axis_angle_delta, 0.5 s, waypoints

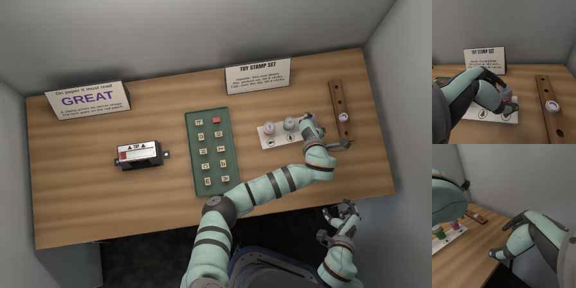R 379 -3 937, 50 50 -71, 70 -71 0, 32, tips 13 9 104, 12 70 106, 6 37 62. L 601 113 880, 54 -27 -80, -49 -87 -3, 27, tips 13 -12 105, 13 -67 106, 5 -37 62. Base. Camera 173 244 2205, 20 9 -98, 35 -94 -2

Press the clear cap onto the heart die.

right position: -0.1 0.0 0.1; gripper: 3.2; thumb: 0.0 0.0 0.0; index: 0.0 0.1 0.0; middle: 0.0 0.0 0.0
left position: -0.3 0.0 -1.8; gripper: 2.7; thumb: 0.0 0.0 0.0; index: -0.2 0.2 -0.1; middle: 0.0 0.0 0.0
